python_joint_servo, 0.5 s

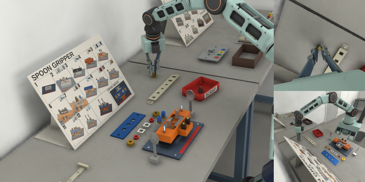R joints 35 59 10 57 -17 56 -143, 626 -375 36, 10 -17 -98, -85 -52 0, 12. Torso joints 293. Base. Camera 122 1139 814, 32 -82 -48, -94 -32 -8
arm.servo_j([0.604, 1.023, 0.173, 0.991, -0.292, 0.980, -2.503])
arm.gripper.move(0.012)
torso.move(0.293)
base.move(0.000, 0.000, 0.000)

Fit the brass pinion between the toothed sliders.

arm.servo_j([0.604, 0.984, 0.174, 0.974, -0.285, 1.034, -2.491])
arm.gripper.move(0.007)
